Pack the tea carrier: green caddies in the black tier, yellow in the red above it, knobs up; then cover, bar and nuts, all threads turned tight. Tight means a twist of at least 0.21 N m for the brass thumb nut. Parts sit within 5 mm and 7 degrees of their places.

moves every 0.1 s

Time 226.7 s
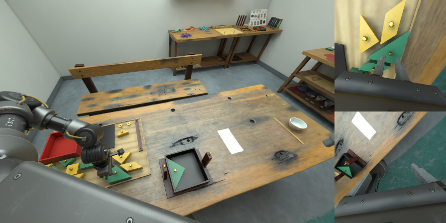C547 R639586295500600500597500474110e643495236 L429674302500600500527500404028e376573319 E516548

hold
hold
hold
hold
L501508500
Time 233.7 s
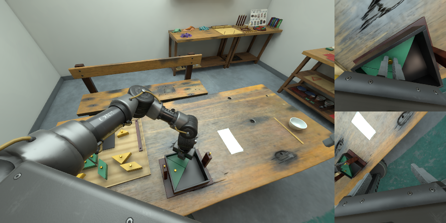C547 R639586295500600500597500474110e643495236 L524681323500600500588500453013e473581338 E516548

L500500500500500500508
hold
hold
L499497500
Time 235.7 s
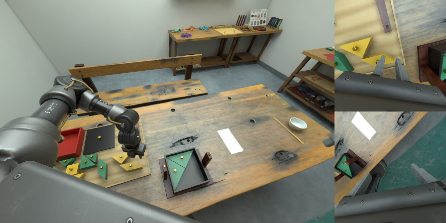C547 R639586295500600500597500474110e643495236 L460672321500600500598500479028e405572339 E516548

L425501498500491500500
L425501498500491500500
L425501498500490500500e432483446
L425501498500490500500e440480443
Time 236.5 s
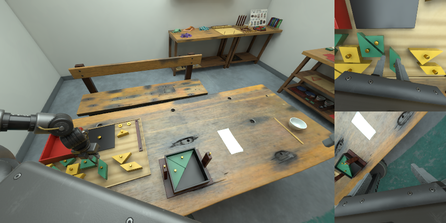C547 R639586295500600500597500474110e643496236 L395673318500600500600500508028e357560296 E516548

L426501499500491500500
L429500499500491500500
L433500499500491500500
L440500499501492500500
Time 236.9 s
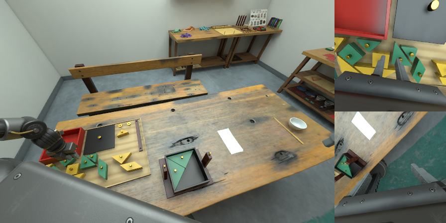C547 R639586295500600500597500474110e643496236 L366673317501600499598500521028e351556281 E516548

L451501499501494501500
L465501499500496501500
L478501500500497501500
L488500501
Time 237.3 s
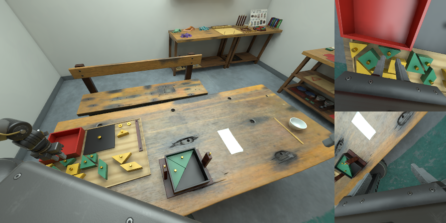C547 R639586295500600500597500474110e643496236 L350673316500600500596500527028e350555278 E516548

hold
L499500500
L500500499500500500500
hold
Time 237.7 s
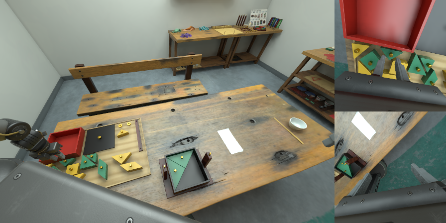C547 R639586295500600500597500474110e643496236 L349673316500600500596500528028e350555278 E516548

hold
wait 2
L501508500
L502516500
L502523500
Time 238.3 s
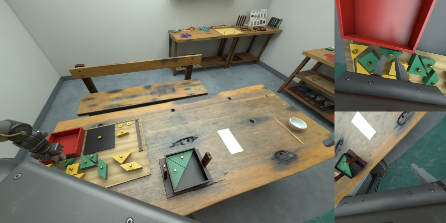C547 R639586295500600500597500474110e643496236 L349675317500600500596500528028e350556280 E516548

L501524500
L500519500
L500512500
L500505499
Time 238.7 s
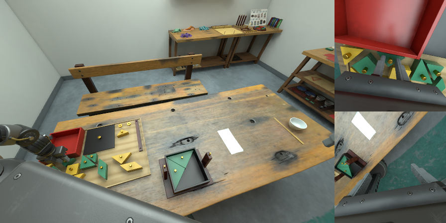C547 R639586295500600500597500474110e643496236 L350684316500600500596500528028e353560286 E516548

L500502499
hold
hold
L500500500500500500472
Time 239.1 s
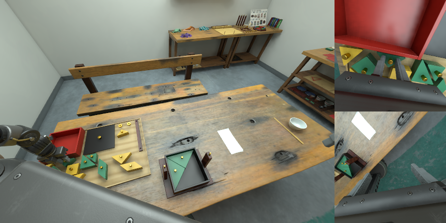C547 R639586295500600500597500474110e643496236 L350685316500600500596500528028e353560286 E516548

hold
L500499500
hold
hold
hold
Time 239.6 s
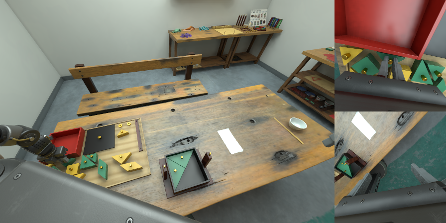C547 R639586295500600500597500474110e643496236 L350685316500600500596500528013e353560286 E516548

L500494500
L501488500
L501478500
L504472500
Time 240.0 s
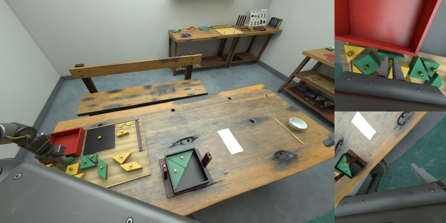C547 R639586295500600500597500474110e643496236 L350679316500600500596500528013e352558283 E516548

L510472500500502500500
L519478500500505500500
L531483501500507500500
L542488501499509500500
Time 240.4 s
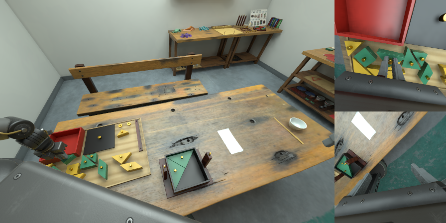C547 R639586295500600500597500474110e643496236 L359670317500600501598500521013e350554277 E516548

L554491502499512500500
L562494502500515499500
L568495502500516499500
L571496502500516500500
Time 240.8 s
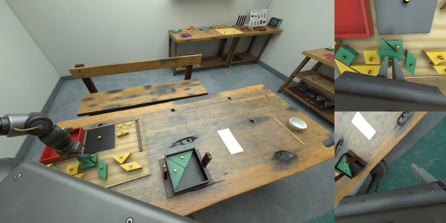C547 R639586295500600500597500474110e643496236 L385667318500600500600500500013e352556283 E516548

L571497502499516500500
L572497502499517500500
L571497502500517500500e533517555
L572496502500517500500e542516560
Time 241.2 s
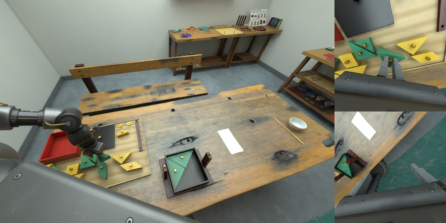C547 R639586295500600500597500474110e643496236 L413666319499600500597501477013e361563303 E516548

L571496503500516500500e550517560
L572496502500516500500e559517559
L571497502500516500500e566514555
L572496502500517500500e574511551
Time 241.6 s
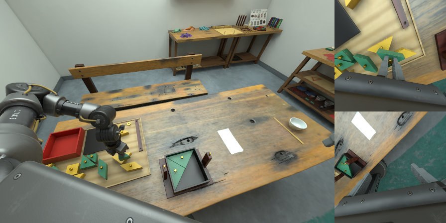C547 R639586295500600500597500474110e643496236 L442665321500600500589500455013e384570327 E516548

L572496502499517500500e578505545
L572496502499517500500e583497539
L572496502500517500500e583495530
L572496502500516500500e581496520
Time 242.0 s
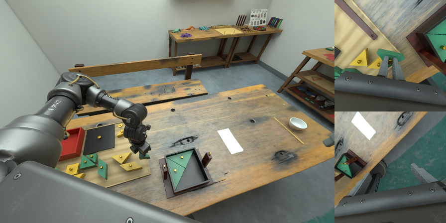C547 R639586295500600500597500474110e643495236 L471663322500600500576500435013e417570343 E516548

L571497501500516499500e580489513
L571498502500516499500e575488507
L570499502500517499500e572493499
L572500502500517500500
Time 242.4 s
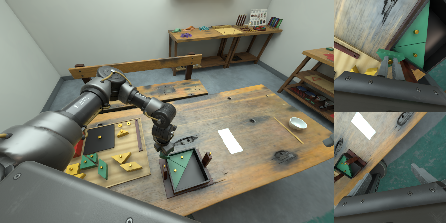C547 R639586295500600500597500474110e643496236 L500663323500600499559500419013e448567347 E516548

L571501502501517500500
L570502502501516499500
L565501502500515499500
L558501501500513499500
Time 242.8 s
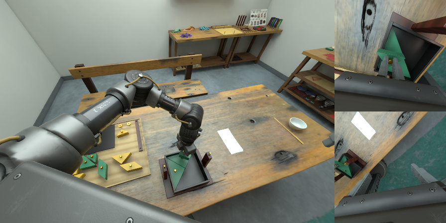C547 R639586295500600500597500474110e643496236 L528664325499600499540500408013e473567342 E516548

L548502501500511499500
L537503501501509499500
L525503501501506499500
L514503501500503500500
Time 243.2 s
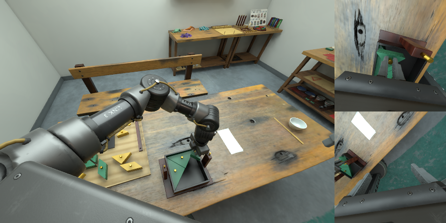C547 R639586295500600500597500474110e642496236 L542665325500600500530500404013e488567335 E516548

L506502501500502500500
hold
hold
hold
L499500500
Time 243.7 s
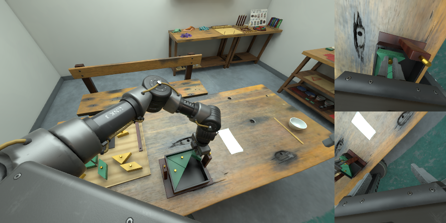C547 R639586295500600500597500474110e643496236 L543665325500600500528500404013e490568334 E516548

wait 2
L499501498
L498503497
L498507497
L499510498
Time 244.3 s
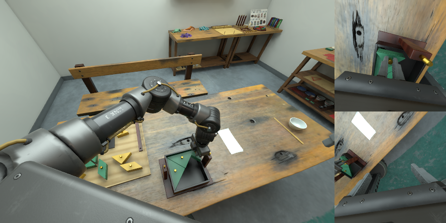C547 R639586295500600500597500474110e643496236 L542667324500600500528500404013e489569334 E516548

L500514499
L500516500
L500517499
L500516500
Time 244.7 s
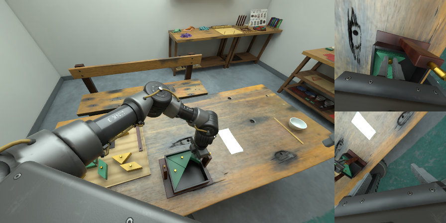C547 R639586295500600500597500474110e643496236 L542673324500600500528500404013e490573332 E516548

L500516500
L500515501
L500512502
L500510503
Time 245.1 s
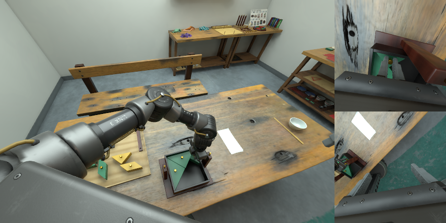C547 R639586295500600500597500474110e643496236 L542679325500600500528500404013e491577331 E516548

L500507502
L500504501
hold
L500501500
hold
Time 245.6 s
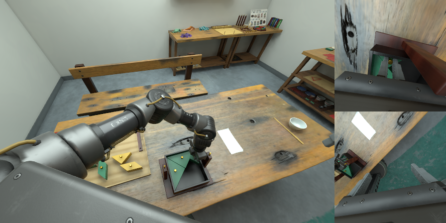C547 R639586295500600500597500474110e643496236 L542681325500600500528500404013e491579330 E516548

hold
L500500500
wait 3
L500500500500500500510
L500500500500500500509
hold
hold
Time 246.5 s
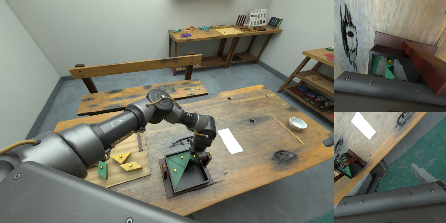C547 R639586295500600500597500474110e643496236 L542681325500600500528500404020e491578330 E516548

L499498500
L499494500
L499488500
L499481500
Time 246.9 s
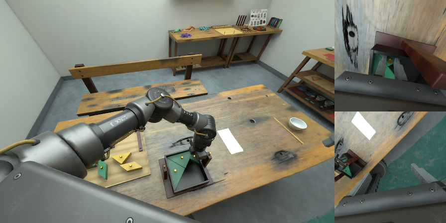C547 R639586295500600500597500474110e643496236 L542679325500600500528500404022e491577331 E516548

L497479500500500500507
L491484499500499500500
L482490498500498500500
L471495497500496500500
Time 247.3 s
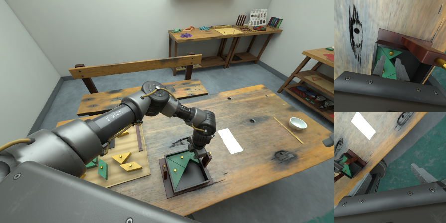C547 R639586295500600500597500474110e643496236 L539672325500600500530500404029e486573335 E516548

L459497496500495500500
L448498495500493500500
L438498494499492500500
L433498493499492500500
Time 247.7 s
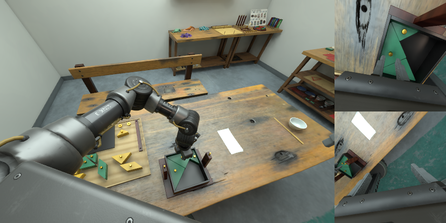C547 R639586295500600500597500474110e643496236 L519671322501600500538500408029e469573342 E516548

L429498492500491501500
L428498492500491501500e439498511
L427499492499491501500e436497507
L429500493499491500500e433498502
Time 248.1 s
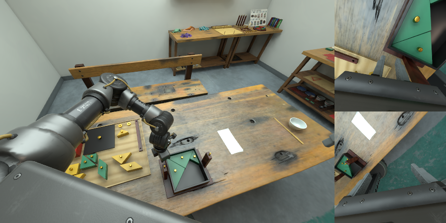C547 R639586295500600500597500474110e643496236 L490670319500600500549500413029e444573346 E516548

L429502492500491500500
L428502492500491500500
L428501492500491501500
L428501492499490501500
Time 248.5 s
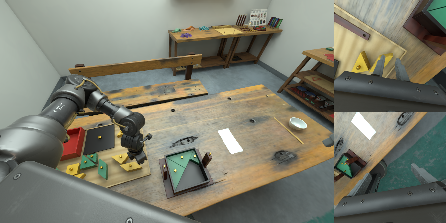C547 R639586295500600500597500474110e643496236 L465671316501600500559500419029e414573342 E516548

L428502492499490500500e417492466
L427502493500491500500
L428502493500491500500
L429501492500491500500e423489435
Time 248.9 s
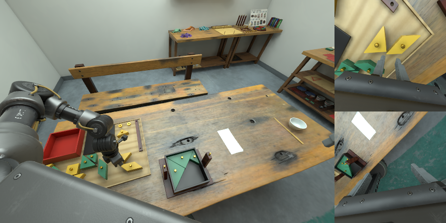C547 R639586295500600500597500474110e643496236 L433671312500600500570500429029e381569325 E516548

L428501492500491500500
L427501492501491500500
L429501492500491500500
L428501493500490500500
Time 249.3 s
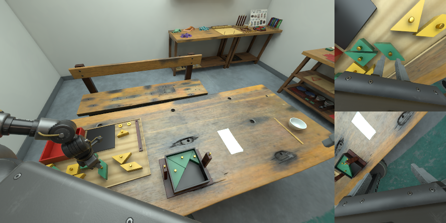C547 R639587295500600500597500474110e643496236 L404672308500600500579500438029e357562296 E516548

L429501493500491500500
L430501493500491500500
L428501492500491501500
L429501493501491501500e492488464
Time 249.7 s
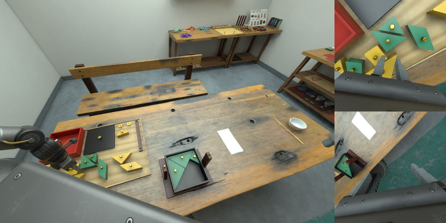C547 R639587295500600500597500474110e643496236 L378673305501600499585499448029e349554276 E516548

L430501493500491500500e494491472
L437501494500491500500e495495481
L444501494500492500500e497497490
L454502495500494501500e498499495
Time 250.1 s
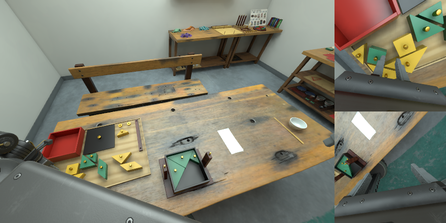C547 R639586295500600500597500474110e643495236 L348672302501600500592499460029e348551267 E516548

L466501497500496501500
L478501498
L487501498500498500500
hold
